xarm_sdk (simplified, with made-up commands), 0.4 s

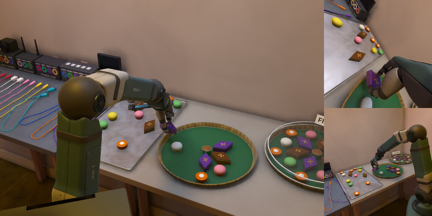R 478 -325 79, -7 -14 -99, 89 -45 0, 20, tips 16 23 124, 15 71 125, 7 44 68. Base. Camera -579 -85 849, 82 -17 -54, -22 -97 -3
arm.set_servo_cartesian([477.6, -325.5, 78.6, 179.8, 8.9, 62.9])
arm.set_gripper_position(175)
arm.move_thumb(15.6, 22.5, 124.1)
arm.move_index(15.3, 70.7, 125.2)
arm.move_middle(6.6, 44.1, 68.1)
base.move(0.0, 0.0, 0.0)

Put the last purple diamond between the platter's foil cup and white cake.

arm.set_servo_cartesian([434.1, -397.6, 63.3, 179.9, 9.0, 54.4])
arm.set_gripper_position(42)
arm.move_thumb(15.6, 26.3, 123.4)
arm.move_index(16.0, 67.8, 125.1)
arm.move_middle(6.5, 44.0, 68.8)
